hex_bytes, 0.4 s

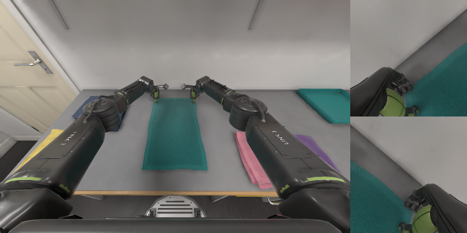R 125 538 631, -1 100 1, -6 -1 100, 34, tips 15 21 124, 21 70 126, 4 70 125, -12 70 121, -28 72 109. L -128 538 631, 1 100 1, -6 1 -100, 34, tips 15 -22 124, 21 -70 126, 4 -71 125, -13 -70 122, -28 -72 109. Base. Head 0 49. Camera 1354, 0 75 66, 100 0 0

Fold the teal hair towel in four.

80A7AA7FF800800800CC77F38258028037AF8038017BC8028007B980080B7B2800802855802800800800CC27F77CC80180085B80480084A80180085D8017FE84E800800800800800800
